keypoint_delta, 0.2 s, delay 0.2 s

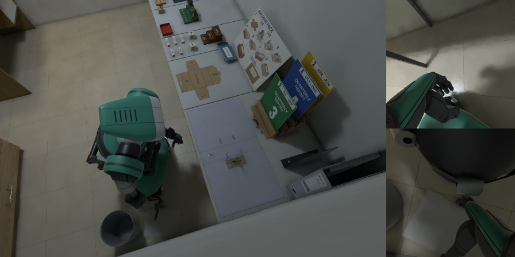R -356 1839 100, -15 61 -78, 3 79 61, 96, tips 15 -36 106, 21 130 107, 4 130 109, -13 131 104, -31 125 83. L -192 1556 603, -26 90 -34, -57 -43 -70, 41, tips 15 -19 125, 21 -75 125, 4 -75 125, -12 -75 122, -27 -77 109. Base. Camera 1922, -3 90 43, 100 3 0

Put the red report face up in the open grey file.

R500500500500501500500501500t499500499i500500500m501500501r500500500l500500500 L501500500501503503496499497t500500499m500500500r500500500 B565509513
